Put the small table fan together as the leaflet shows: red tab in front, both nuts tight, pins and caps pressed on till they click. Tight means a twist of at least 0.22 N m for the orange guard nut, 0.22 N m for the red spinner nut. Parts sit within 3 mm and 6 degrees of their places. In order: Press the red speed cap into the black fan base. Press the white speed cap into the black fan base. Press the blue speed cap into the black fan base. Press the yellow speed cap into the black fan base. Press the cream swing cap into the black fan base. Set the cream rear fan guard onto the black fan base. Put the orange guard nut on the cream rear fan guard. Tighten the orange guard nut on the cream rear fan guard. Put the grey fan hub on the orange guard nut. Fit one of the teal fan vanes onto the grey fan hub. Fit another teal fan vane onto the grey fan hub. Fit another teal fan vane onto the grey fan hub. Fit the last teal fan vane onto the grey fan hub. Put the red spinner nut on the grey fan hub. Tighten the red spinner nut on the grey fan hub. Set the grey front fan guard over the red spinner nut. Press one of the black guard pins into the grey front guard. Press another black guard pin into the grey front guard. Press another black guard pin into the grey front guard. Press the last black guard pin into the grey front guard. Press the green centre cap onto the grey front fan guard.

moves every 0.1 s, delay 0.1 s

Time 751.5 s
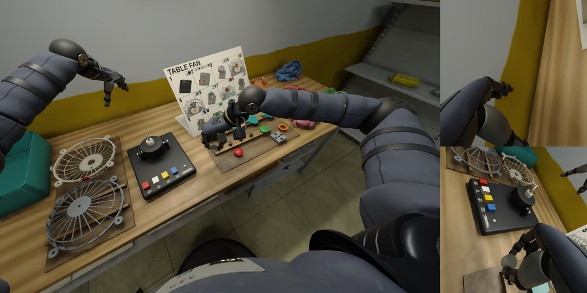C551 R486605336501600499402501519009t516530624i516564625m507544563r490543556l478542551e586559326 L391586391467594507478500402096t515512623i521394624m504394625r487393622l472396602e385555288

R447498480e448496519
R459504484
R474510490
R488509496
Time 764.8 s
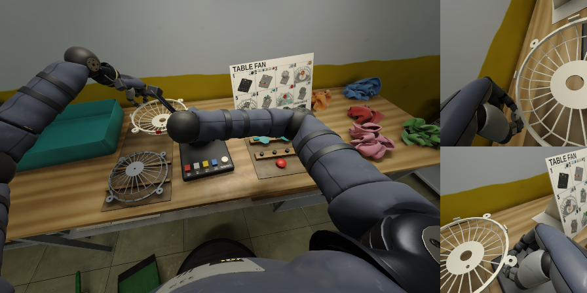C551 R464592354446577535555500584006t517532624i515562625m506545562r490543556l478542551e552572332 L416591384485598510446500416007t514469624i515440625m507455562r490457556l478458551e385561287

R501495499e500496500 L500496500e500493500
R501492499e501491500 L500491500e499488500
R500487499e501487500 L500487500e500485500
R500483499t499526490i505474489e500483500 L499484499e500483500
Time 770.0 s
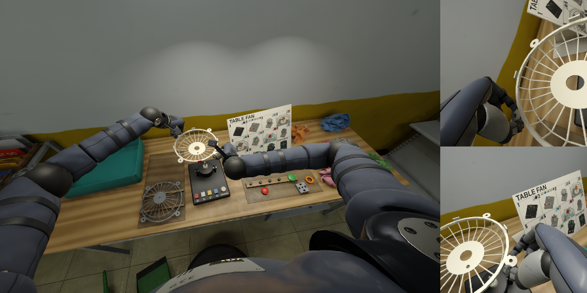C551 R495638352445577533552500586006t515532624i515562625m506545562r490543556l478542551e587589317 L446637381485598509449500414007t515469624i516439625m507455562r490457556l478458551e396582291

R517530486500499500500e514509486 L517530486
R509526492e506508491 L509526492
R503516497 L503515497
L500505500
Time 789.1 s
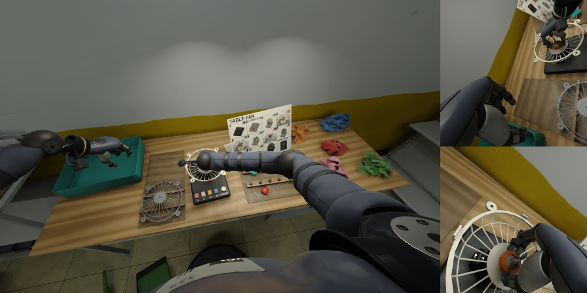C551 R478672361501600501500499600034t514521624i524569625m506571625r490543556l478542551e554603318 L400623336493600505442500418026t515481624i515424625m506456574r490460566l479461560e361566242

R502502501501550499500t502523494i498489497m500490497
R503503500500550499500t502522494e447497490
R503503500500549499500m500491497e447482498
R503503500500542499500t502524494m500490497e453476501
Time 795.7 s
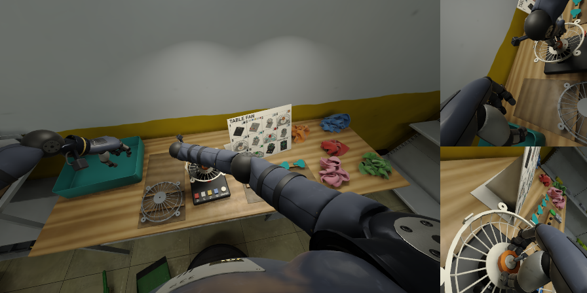C551 R478672361502600500593498535037t516520624i524573625m506573625r490542556l478542551e518598312 L400623336493600505442500418026t515481624i515424625m506456574r490460566l479461560e361566241

Rt500497500i500504500m500504500
Rt500491500i500509500m500508500r500499502l501498502
Rt499493500i500506500r500499506l501498505
Rr500499505l500499504
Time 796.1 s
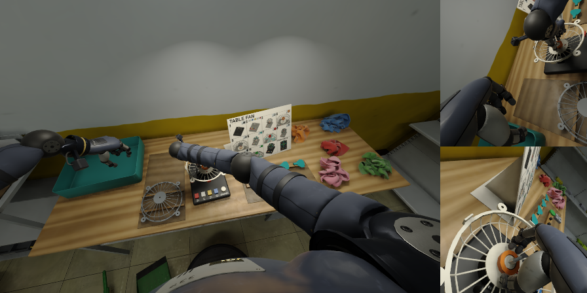C551 R478671361502600500593498536046t516516625i524577625m506577625r490541556l478541551e517598312 L400623336493600505442500418026t515481624i515424625m506456574r490460566l479461560e361566241

Rl499501504
R501500500500498500500r500500505l500499504
R501499499500488500500l501499504
R500499499500476500500r500500504
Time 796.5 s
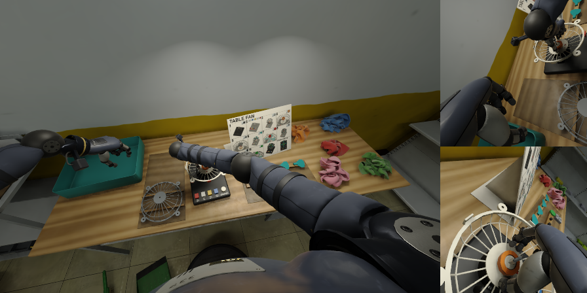C551 R478671361502600500593498537055t515511624i524581625m506582625r490540562l478540556e518598312 L400623336493600505442500418026t515481624i515424625m506456574r490460566l479461560e361566241

R501499500500464500500e540502515
R501499500500455500500l500500501
R501499500500452500500
R500500499499451500500e547490515
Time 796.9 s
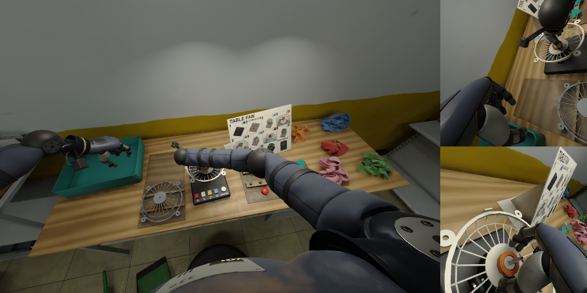C551 R478671361502600501565498576055t515511624i524581625m506582625r490540566l479539559e534599318 L400623336493600505442500418026t515481624i515424625m506456574r490460566l479461560e361566241

R500499500499451500500
R500499500500451501500e543482512
R500499500500451501500
R501499500499451501500
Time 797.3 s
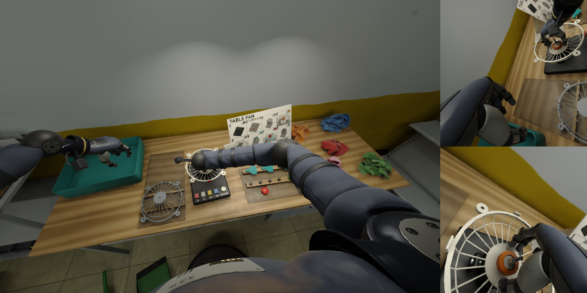C551 R478671361502600502498498600055t515511624i524581625m506582625r490540566l479539560e553594324 L400623336493600505442500418026t515481624i515424625m506456574r490460566l479461560e361566241

R501500500499451501500e526475510
R500499501500453501500
R499500502500460501500
R499500502499469501500e490467512
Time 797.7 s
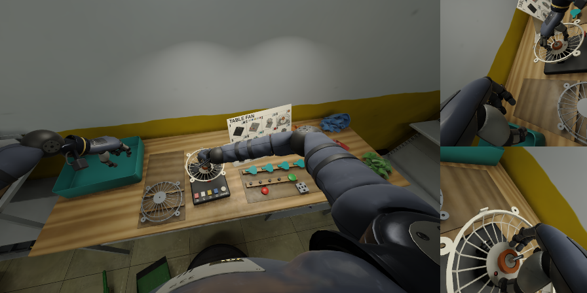C551 R478671360501600502432499574055t515511624i524581625m506582625r490540566l479539560e563583328 L400622336493600505442500418026t515481624i515424625m506456574r490460566l479461560e361566241

R499499503500482501500
hold
hold
hold
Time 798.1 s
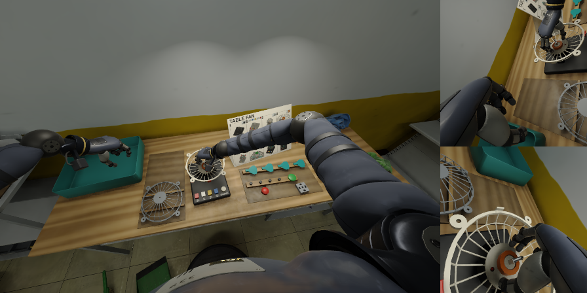C551 R478671361499600502413498550055t515511624i524581625m506582625r490540566l479539560e561575331 L400623336493600505442500418026t515481624i515424625m506456574r490460566l479461560e361566241

hold
hold
R500501500t500509500i500491500m500492500
R501503500t500512500i500488500m500488500
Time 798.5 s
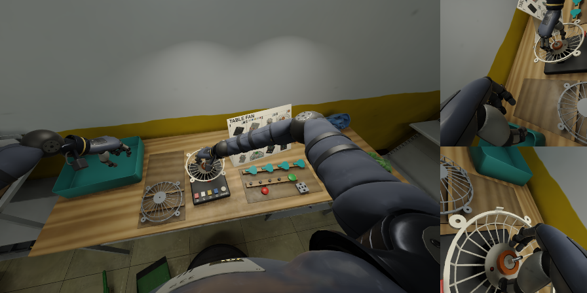C551 R478671361499600502414498551055t515511624i524581625m506582625r490540566l479539560e560575331 L400623336493600505442500418026t515481624i515424625m506456574r490460566l479461560e361566241

Rt500512500i499489500m500488500
R501501500500502500500t500504499i499498499m500498499
R500501499499512500500t501512498i499495499m500496498r500500498l500500498
R501501499499524500500t502524493i499489497m500491496r500500497l501500497
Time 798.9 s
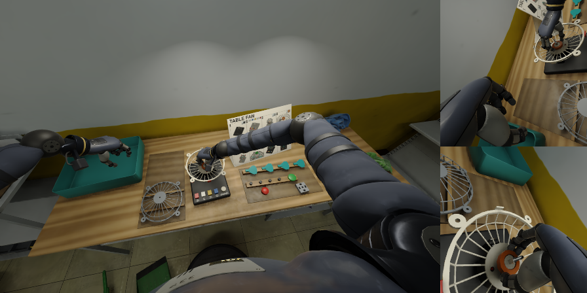C551 R478671361499600502414498551038t515520625i524573626m506573626r490540566l479539560e561576330 L400623336493600505442500418026t515481624i515424625m506456574r490460566l479461560e361566241

R500500500500536500500t504529491i499486496m500487495e505533487
R500500500501545500500t504527492i498486497r500500497l501501497
R499499501501549500500t504528491i498483496m499484495r500500497e480528489
R499499501501550499500l500500498
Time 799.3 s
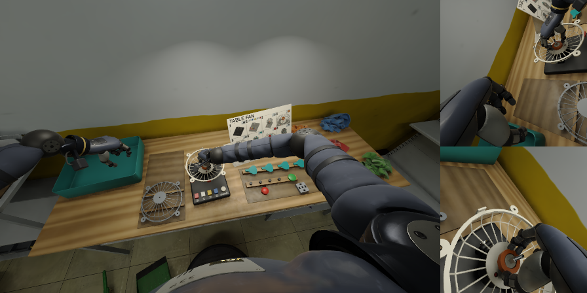C551 R478672361500600501456499590034t514523624i524572625m506573624r490540562l479540556e560591324 L400622336493600505442500418026t515481624i515424625m506456574r490460566l479461560e361566241

R499499501501550499500m500485496r500500497l500500498e462519491
R499500501500550500500t505530490l500500498
R499500501500549500500
R499499501500549499500t506530490i497486496m500488496r500501498l500501498e451510487
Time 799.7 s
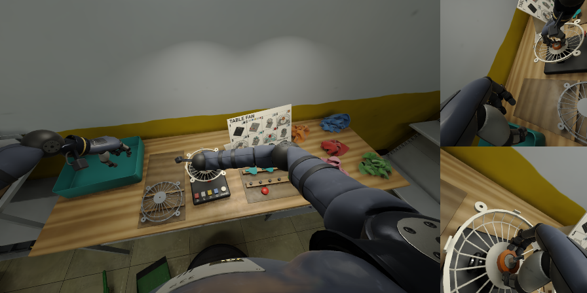C551 R478672361501600501527499596033t513522624i525571625m506570624r490540559l479540554e544600320 L400623336493600505442500418026t515481624i515424625m506456574r490460566l479461560e361566241

R499499501500550499500t506528492i497487497m500489497
R499500501501548499500t506526492m500490497r500501498l500501498e447498485
R500500501501541499500t506525493i498488497r499501498e452489489
R500499501500532500500t506524493m500491497l500501499
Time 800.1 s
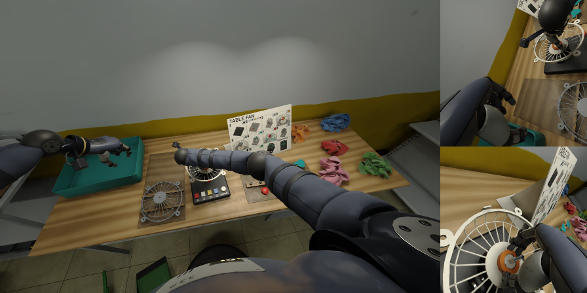C551 R478672361502600500583498556034t514522624i524571625m506571625r490541557l478541552e524599314 L400623336493600505442500418026t515481624i515424625m506456574r490460566l479461560e361566242

R500499502500519500500t505523494i498488497r499501499
Rr500502499
hold
hold
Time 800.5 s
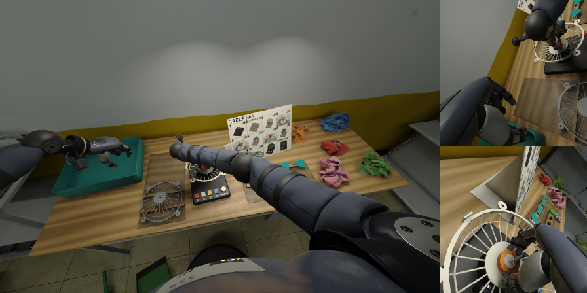C551 R478672361502600499594498535034t514522624i525571625m506571625r490543556l478542551e517598312 L400623336493600505442500418026t515481624i515424625m506456574r490460566l479461560e361566242

Rt503512498i499494499m500496499r500499500
Rt500501500i500500501m500500501
Rt500499500i500502500m500502500
Rt500498500i500503500m500503500
R500499501t501497499i500504499m500504499
Rt501492500i500508500m500508500r500499502l500499501
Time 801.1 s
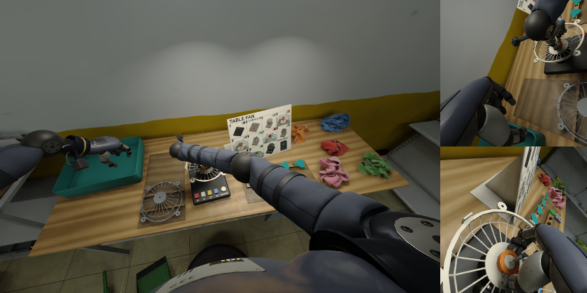C551 R478672361502600499594498535040t513519624i525574625m505573625r490542556l478542551e517598312 L400623336493600505442500418026t515481624i515424625m506456574r490460566l479461560e361566241

Rt501491500m501508500r500499504l501497503
Rt501494500i499505500l500499504
Rt501498500r500499507l500499503
Rr500499505l500501504
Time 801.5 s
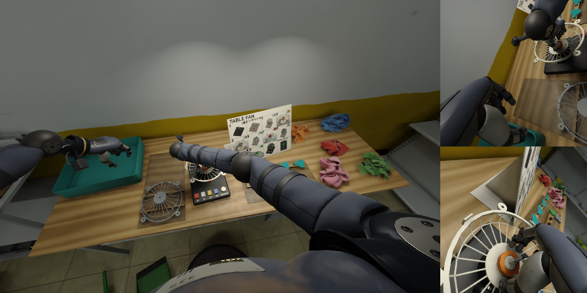C551 R478672361502600499593498535055t514511624i524581625m506581625r490541559l478540554e518598312 L400623336493600505442500418026t515481624i515424625m506456574r490460566l479461560e361566241

R499499500500494500500t500501500r500500504l501499504
R500499500500482500500r500500502l501499504
R501499500500469500500r500500502e537504514
R501499500500459500500
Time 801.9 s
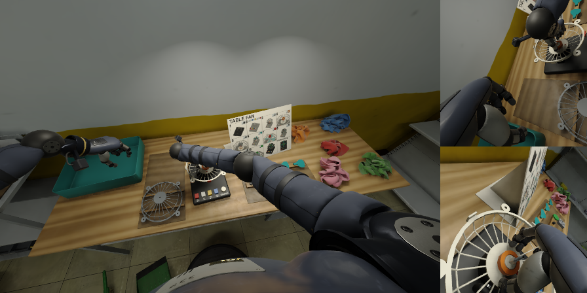C551 R478671361502600500589498546055t515511624i524581625m506582625r490540564l479539558e522599314 L400623336493600505442500418026t515481624i515424625m506456574r490460566l479461560e362566241

R501499500500453500500
R501500499499451500500e548491517
R501500499499451500500
R500499500500451501500
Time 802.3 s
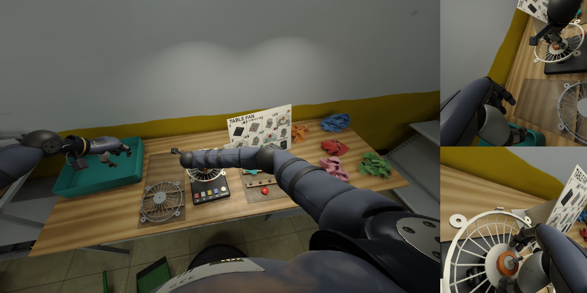C551 R478671361502600501542498591055t515512624i524581625m506582625r490540566l479539559e541597321 L400623336493600505442500418026t515481624i515424625m506456574r490460566l479461560e361566241

R500499500500451501500e541481510
R500499500500451501500
R501499500499452501500e529476509
R501500500499451501500
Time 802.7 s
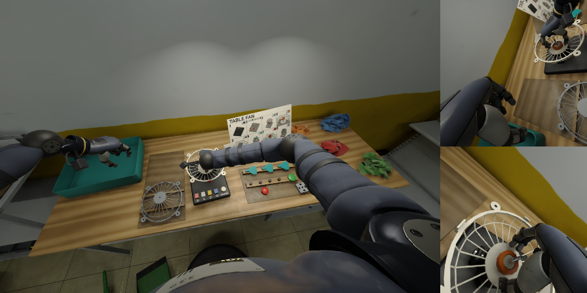C551 R478671361501600502471498596055t515512624i524581625m506582625r490540566l479539559e558590325 L400623336493600505442500418026t515481624i515424625m506456574r490460566l479461560e361566241

R500499501499455501500e507469512
R499500502500463501500
R499500503500476501500
R499499503500489501500
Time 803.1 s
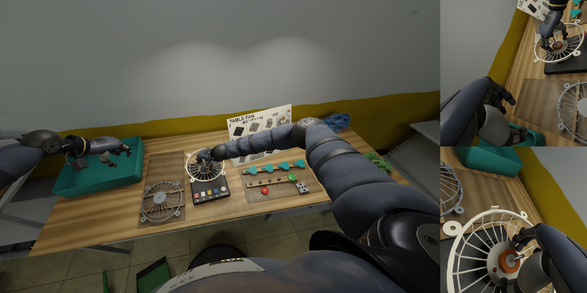C551 R478671360500600502419499558055t515512624i524581625m506582625r490540566l479539559e562578330 L400623336493600505442500418026t515481624i515424625m506456574r490460566l479461560e361566241

hold
hold
hold
R500501500t500509500i500492500m500492500
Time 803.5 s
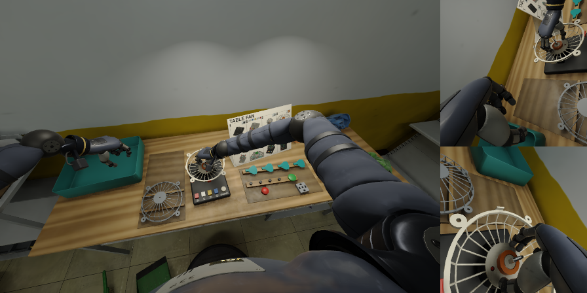C551 R478671361499600502413498550055t515512624i524581625m506582625r490540566l479539559e560574331 L400623336493600505442500418026t515481624i515424625m506456574r490460566l479461560e361566241

R500502500t500512500i500488500m500488500
R500502500t500512500i500489500m500489500
R500501500500502500500t501507499i500497499m500498499
R500501499500512500500t502516497i499494499m500495498r500500497l500501498
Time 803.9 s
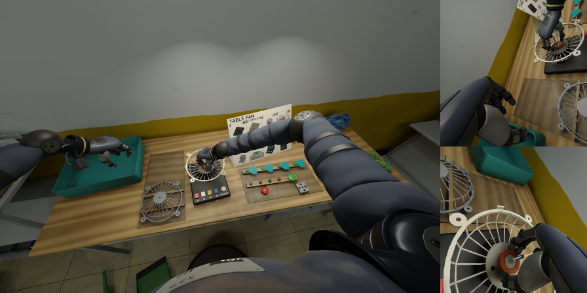C551 R478672361499600502414498550037t515520624i524572625m506572625r490540566l479539559e560575331 L400623336493600505442500418026t515481624i515424625m506456574r490460566l479461560e361566241

R501501499500524500500t503528492i498489497m500490496l501500497e511528490
R500500500500537500500t504529491i498487497m499488496r500500497
R499500501500546500500t504529490i498483496m499485495r500500497l501501498e493533487
R499500501501549500500t504529491r500500497l500500498
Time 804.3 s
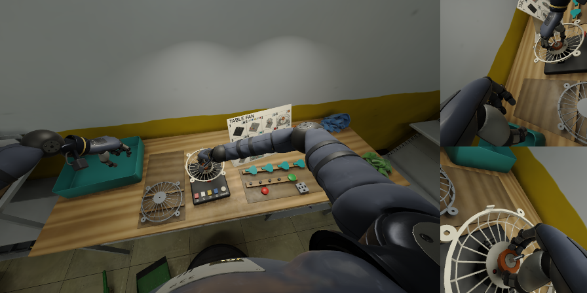C551 R478672361500600502434499575034t514523624i524573625m506572624r490540563l479539557e563584327 L400623336493600505442500418026t515481624i515424625m506456574r490460566l479461560e361566241

R499500501501550500500l500500498e471523491
R499500501500550500500m500487496r500500497l500500498
R499500501500550499500
R500500502501550499500i498485496r500501497l500501498e454514488
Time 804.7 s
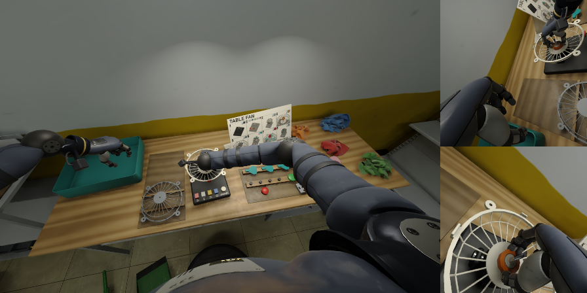C551 R478672361500600501500499600033t514523624i524571625m505571624r490540560l479539554e553595323 L400623336493600505442500418026t515481624i515424625m506456574r490460566l479461560e361566242

R500500502501550499500t504528491i498486497m500489497l500501498
R500500502500550499500t504527492
R500500502500549499500i499487497m500490497r499501499l500501499
R501500501500542499500t504525493i499488497l500501499e453494487
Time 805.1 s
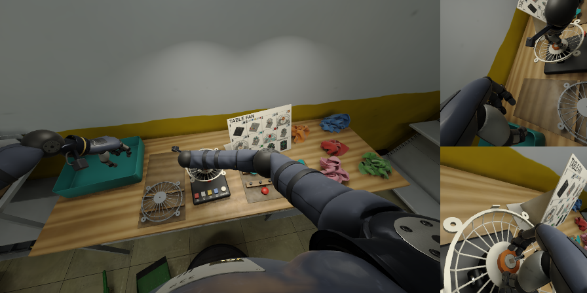C551 R478672361502600500573499569033t513522624i523571625m505571625r490541557l478541552e528601315 L400623337493600505442500418026t515481624i515424625m506456574r490460566l479461560e361566242

R501500501500532499500t505524493m501491497e462486492
R501499502501518500500t504523493i498489497r500501499
R501499501501507500500t504522494
Rt505522494r500502499
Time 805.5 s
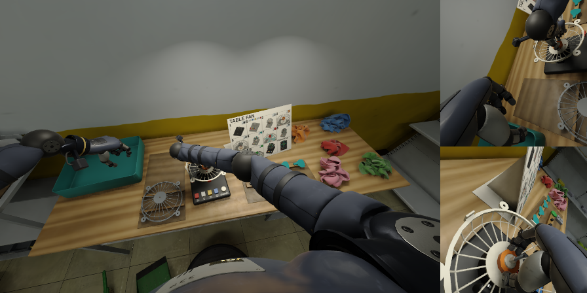C551 R478672361502600499593498537034t513522624i524571625m506571625r490542557l478542551e518597313 L400623336493600505442500418026t515481624i515424625m506456574r490460566l479461560e362566241

Rt505526493i498488497m500490497
Rt504520495i499490498m500492498r500501500
Rt501507499i500497500m500497500r500499500
Rt500499500i500501500m500501500
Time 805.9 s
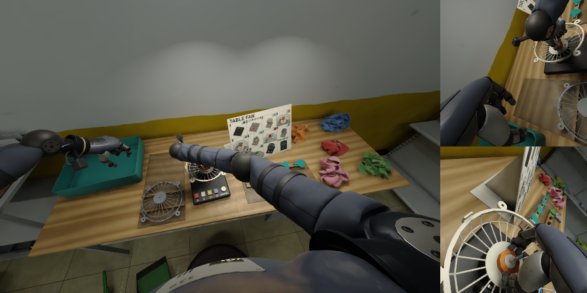C551 R478672361502600499594498535034t514522624i524571625m506571625r490543556l478542551e518597313 L400623336493600505442500418026t515481624i515424625m506456574r490460566l479461560e361566241

R501499502t500498500i500502500m500502500
Rt500497500i500503500m500504500
R500499501t500497500i500505500m500505500
Rt501491500i500508500m500508500r500500503l500498504
Rt502491500m500507500r500499503l500499503
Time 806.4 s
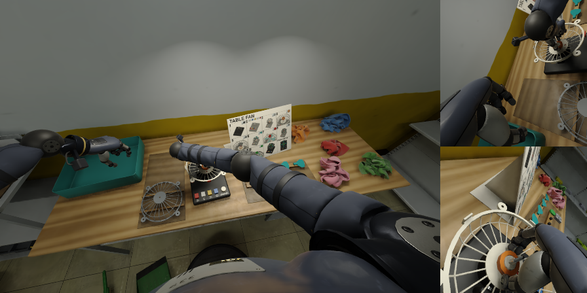C551 R478672361502600500594498535044t513517624i524576625m506576625r490542556l478542551e518597313 L400623336493600505442500418026t515481624i515424625m506456574r490460566l479461560e361566241

Rt501495500r500498507l501498506
Rt501500500i500502500r500499505
R500500500500498500500l500500503
R500499500500488500500r500500502l500500502
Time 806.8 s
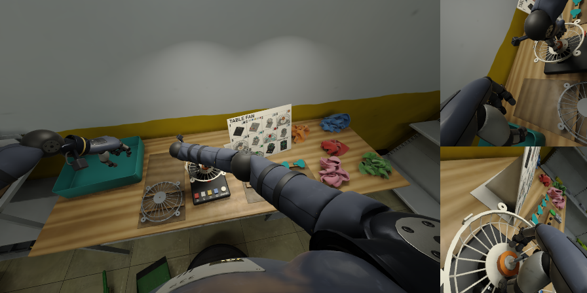C551 R478672361502600500594498535056t515510624i524581625m506581625r490540562l479539557e518597313 L400623336493600505442500418026t515481624i515424625m506456574r490460566l479461560e361566241

R500499500500476500500r500500502l500500502
R501499500500464500500r500500502e541501516
R501499499500455500500r500500502
R502499499500451500500
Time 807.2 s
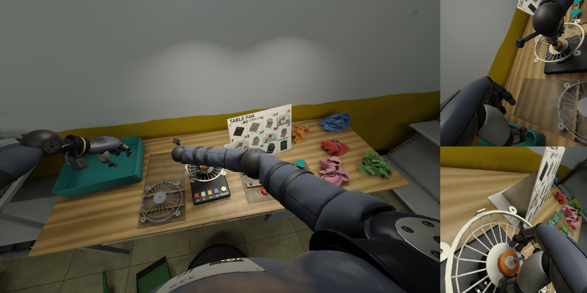C551 R478671362502600501571498570055t515512624i524582625m506581625r490540565l478539559e533597319 L400623336493600505442500418026t515481624i515424625m506456574r490460566l479461560e361566241

R501500499499451500500e547489515
R500500500499452500500
R500500500499451501500e541482511
R500499500500451501500
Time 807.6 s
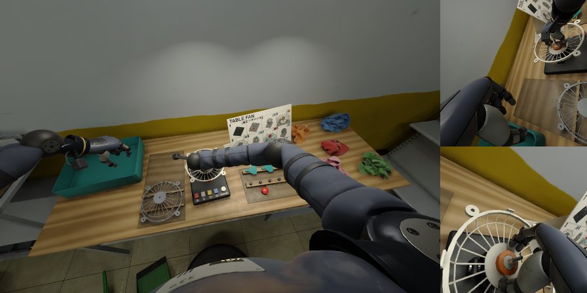C551 R478671361502600501516498599055t515512624i524582625m506581625r490540566l478539559e547594323 L400622336493600505442500418026t515481624i515424625m506456574r490460566l479461560e361566241

R501499500500451501500e533477509
R500499500499451501500
R500499501499453501500e515470510
R500500501500459501500
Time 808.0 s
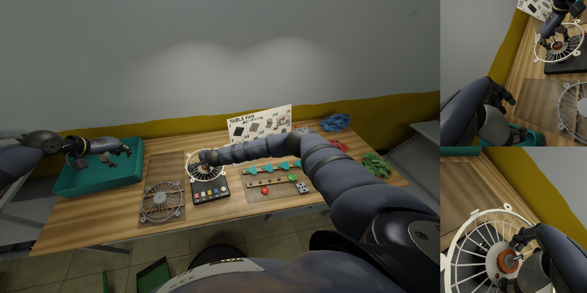C551 R478671361501600502446499584055t515512624i524582625m506581625r490540566l478539559e561585327 L400623336493600505442500418026t515481624i515424625m506456574r490460566l479461560e361566241

R499500502500468501500
R499500502500483501500
R499499503500495501500
hold
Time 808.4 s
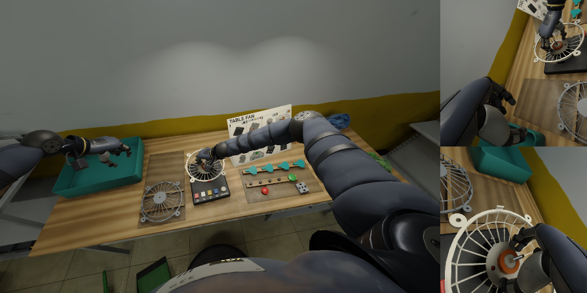C551 R478672361500600502414498551055t515512624i524582625m506581625r490540566l478539559e560574331 L400623336493600505442500418026t515481624i515424625m506456574r490460566l479461560e361566241

hold
R500501500t500504500i500496500m500496500
R499502500t500512500i500488500m500488500
Rt500512500i500488500
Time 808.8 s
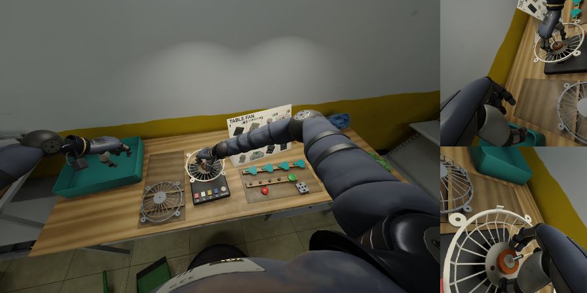C551 R478672361499600502414498551054t515512624i524581625m506581625r490540566l478539559e559574331 L400623336493600505442500418026t515481624i515424625m506456574r490460566l479461560e361566241

R499500500500502500500t500503500i499499500m500499500
R499500499500511500500t501512498i499496499m500497499r500500498l501500499
R500500499500524500500t502524494i498491498m500491497r500500497l501500497e511526491
R500500500500537500500t504532490i499485496m500486495
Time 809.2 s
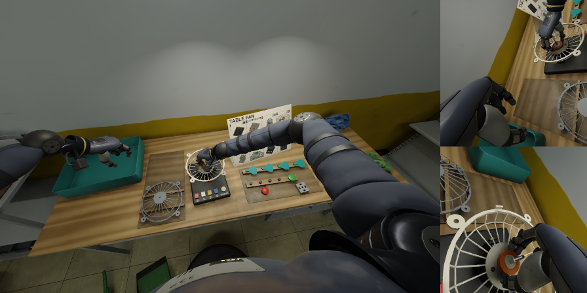C551 R478672361499600502417498556040t514519625i524573625m506574625r490540566l479539559e561577330 L400623336493600505442500418026t515481624i515424625m506456574r490460566l479461560e361566241

R499499501500545500500t504529491r500500497e493532488
R499499501501549500500t504530490i498483496m499485495r500500497l500500498
R498499501501550500500l500500498e471524491
R498499501501550500500r500500497l500501498
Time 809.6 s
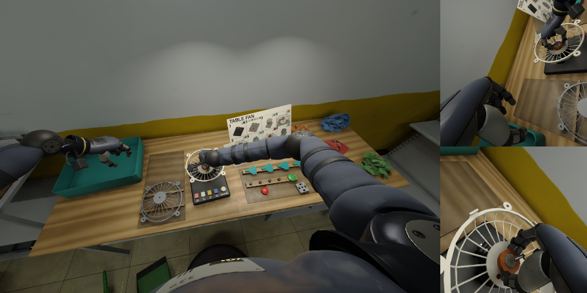C551 R478673361501600501464499593034t514522624i524572625m506571624r490540562l479539556e559590325 L400623336493600505442500418026t515481624i515424625m506456574r490460566l479461560e361566241

R499499501500550499500t504531490l501501498e458517490
R499499501500550499500i498485496m500487496r500501497l500501498
R499499501501550499500t504529491i499486496m500488496l500501498
R499499501501550499500t505528492i499487497m500489497r500501498l500500498e450505484
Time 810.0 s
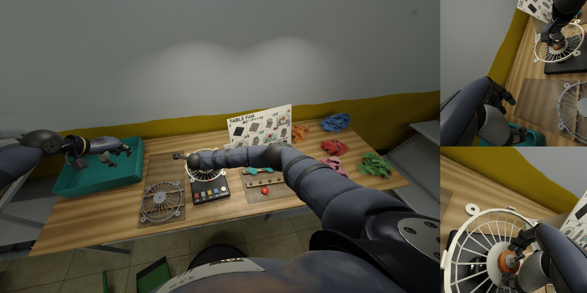C551 R478672361502600500544499590034t513521624i523571625m505570625r490541558l479541553e538599319 L400623336493600505442500418026t515481624i515424625m506456574r490460566l479461560e361566241

R500499502500548500500t505526493i499488497m500490497l500501498
R500499501500542500500t505524494r500501499
R500499501501533499500t505523494i498489498m500491497
R500499501501519499500t505521495i498490498r499501499
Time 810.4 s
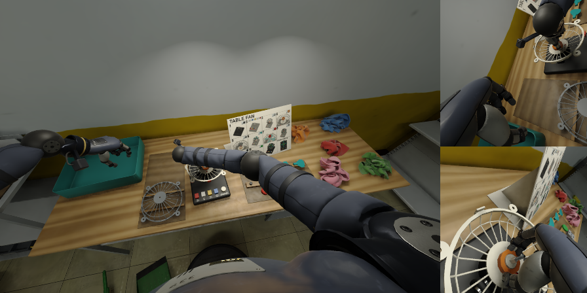C551 R478673361502600499589499545034t513521624i524571625m505571625r490542557l478542551e519599313 L400623336493600505442500418026t515481624i515424625m506456574r490460566l479461560e361566242

Rr499501499
Rt504522494i499488497
Rt504524494m501490497
Rt503519496i499490498m500492498
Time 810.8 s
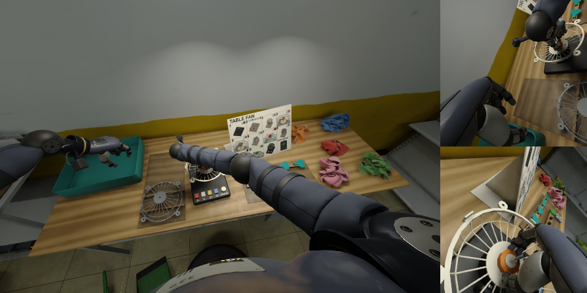C551 R478673361502600499593498536034t514521624i524571625m505571625r490542556l478542551e517598312 L400623336493600505442500418026t515481624i515424625m506456574r490460566l479461560e361566241

Rt501506499i499497499m500497499
R500498502t500499500i499501500m499501500
Rt500498500i500503500m500502500
Rt500497500i500504500m500503500
Rt501497500i500505500m500504500
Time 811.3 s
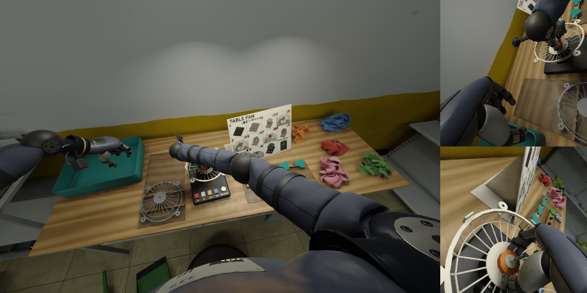C551 R478672361502600500593498536039t513519624i524573625m505573625r490542556l478542551e517598312 L400623336493600505442500418026t515481624i515424625m506456574r490460566l479461560e361566241

Rt502491500i500508500m500509500r500499504l500498504
Rt502493500m501508500l500499503
Rt501496500r500498507l501498506
Rl500500503
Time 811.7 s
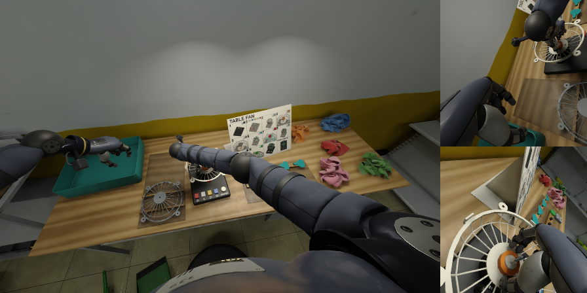C551 R478672361502600500593498536053t515512624i524581625m505580625r490541559l478540554e517598312 L400623336493600505442500418026t515481624i515424625m506456574r490460566l479461560e361566241

R500500500500498500500r500500504l500500503
R500499499500488500500r500500502l500500502
R501498499500476500500r500500502
R501499500500464500500e542503516
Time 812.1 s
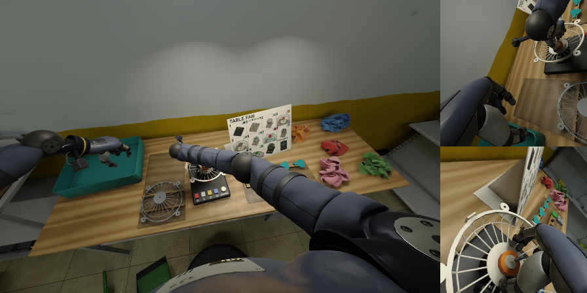C551 R478672361502600500589498546055t515511624i524582625m506582625r490541564l478540558e524599314 L400623336493600505442500418026t515481624i515424625m506456574r490460566l479461560e362566241

R501500500499455500500l501500501
R501500500499452500500r500500501
R501499500500451501500e548489516
R500499499500451501500l500499501
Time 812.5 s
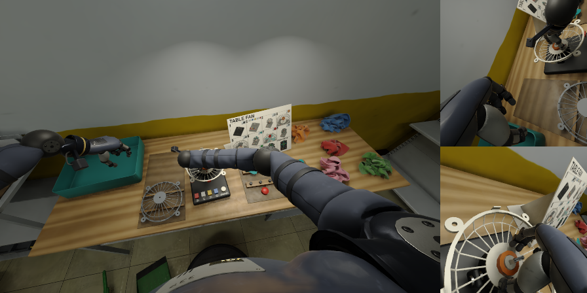C551 R478672361502600501550498587055t515511624i524582625m506582625r490540565l479540559e538599319 L400623336493600505442500418026t515481624i515424625m506456574r490460566l479461560e361566241

R500500499500451500500
R500500500500451500500e538481510
R500499501499451501500
R500499501499451501500e526475509
